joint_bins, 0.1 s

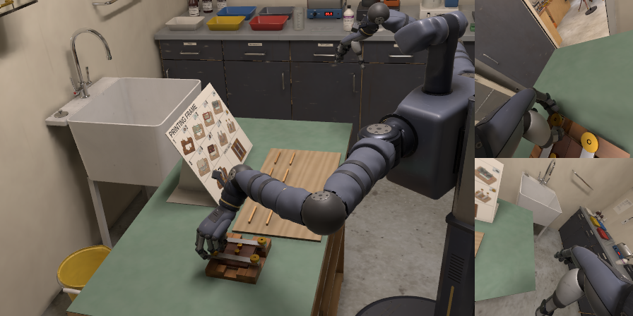R joints 96 54 -63 108 -106 97 -131, 538 -247 293, 0 0 -100, 100 0 0, 96, tips 15 -12 123, 21 106 124, 4 106 125, -13 107 122, -28 104 102. L joints 86 109 -96 118 49 -85 98, 311 619 58, -1 0 -100, -9 -100 0, 33, tips 14 -22 125, 24 -71 125, 7 -70 125, -10 -40 66, -21 -39 60. Torso joints 661. Base. Camera -607 1228 966, 68 -54 -50, -65 -75 -8

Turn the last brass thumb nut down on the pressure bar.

128 128 128 128 128 128 128 255 128 128 128 128 128 128 128 128 128 128 128 128 128 128 128 128 128 128 128 128 128 128 68 129 123 128 128 132 128 128 132 128 128 128 128 128 128 128 128 128 128 128
